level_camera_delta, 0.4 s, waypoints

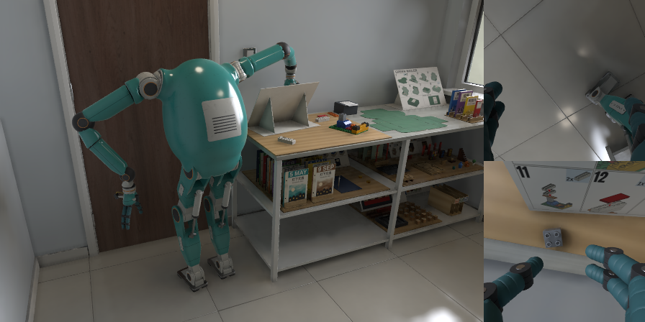R 309 579 2450, 1 100 -2, -80 -1 -60, 45, tips 0 -32 146, 12 31 147, -12 31 146. L -528 959 1614, 1 100 1, 25 -1 97, 126, tips 0 75 145, 12 -74 147, -12 -74 147. Base. Camera 1480, 0 38 93, 100 0 0

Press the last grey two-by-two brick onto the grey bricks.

R513544510500488500499t500501500i500500500m500500500 L500500500 B500500500
